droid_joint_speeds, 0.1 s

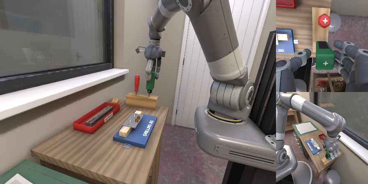R joints -56 43 -110 119 16 90 -5, 425 -187 1048, 7 -9 -99, 0 -100 9, 56, tips 0 -41 176, 30 38 178, 0 38 178, -30 38 178. Torso joints 675. Camera 242 616 1200, 29 -91 -29, -95 -32 5

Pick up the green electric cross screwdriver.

[0.26, 0.15, 0.43, 0.11, 0.24, -0.23, 0.07, 0.77, 0.000, 0.024, 0.000, 0.000, -0.030, 0.000, 0.000, -0.030, 0.000, 0.000, -0.030, 0.000, 0.001]
